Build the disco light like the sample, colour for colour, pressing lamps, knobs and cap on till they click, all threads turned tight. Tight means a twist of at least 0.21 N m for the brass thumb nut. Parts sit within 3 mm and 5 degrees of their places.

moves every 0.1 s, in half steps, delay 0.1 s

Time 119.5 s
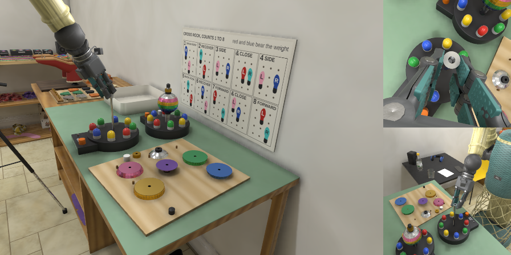C523 R419571481530586541582499442020e378432382

R500500502
R498508502
R498510502
R500510502
hold
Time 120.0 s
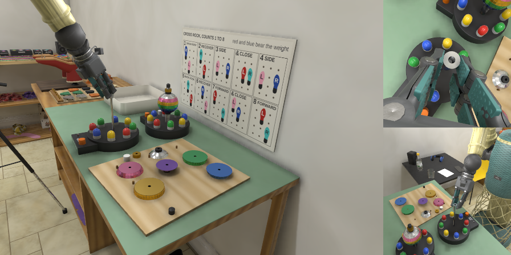C523 R419572481530586541582499442020e376432383

hold
R500500500
R500494498
R500496498
R500502498
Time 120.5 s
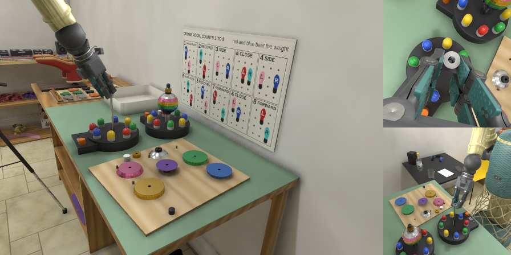C523 R420571481529587541582500442020e378431382

R500508500
R500510500
R500508500
hold
hold
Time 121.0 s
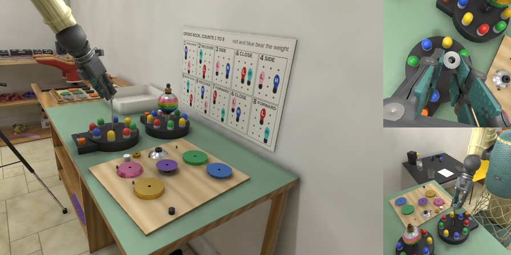C523 R420573481529587541582500442020e377432384

hold
hold
Re514500495
Re526500491
Re531502490
R500500500e535502488
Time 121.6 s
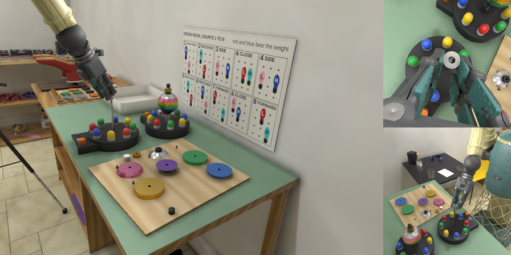C523 R420573481529587541582500442020e381432382

Re539504486
Re543504486
Re549506485
Re553508483
Re559512481
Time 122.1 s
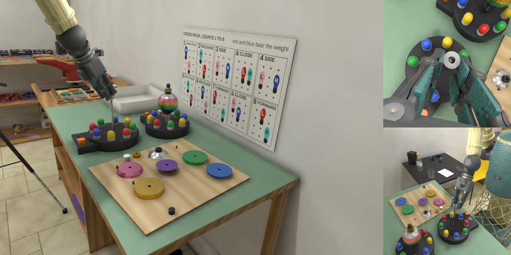C523 R420573481529587541582499442020e393434378

Re565514479
Re571518480
Re575522478
R498502500e575526478
R500528498e550526505
